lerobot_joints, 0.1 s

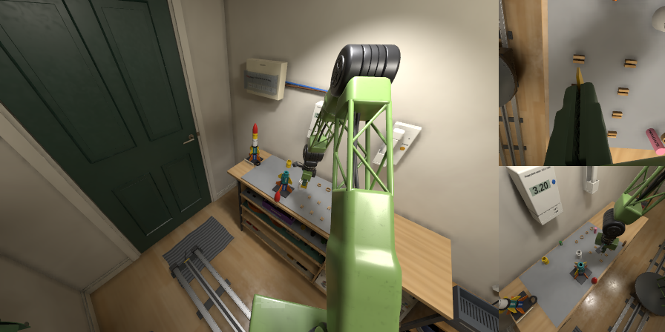R joints -1 44 114 0 23 -77, 790 16 196, 0 0 -100, 98 -20 0, 2. Torso joints 819. Base. Camera 25 211 931, 76 14 -63, 18 -98 0
{"j1.pos": -1.3, "j2.pos": 43.7, "j3.pos": 113.7, "j4.pos": -0.3, "j5.pos": 22.6, "j6.pos": -76.7, "grip.pos": 1, "t1.pos": 818.8, "forward.pos": 0.0, "left.pos": 0.0, "turn_left.pos": 0.0}

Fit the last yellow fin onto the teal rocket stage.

{"j1.pos": -3.6, "j2.pos": 44.0, "j3.pos": 110.7, "j4.pos": -0.4, "j5.pos": 25.3, "j6.pos": -91.3, "grip.pos": 0, "t1.pos": 818.8, "forward.pos": 0.0, "left.pos": 0.0, "turn_left.pos": 0.0}
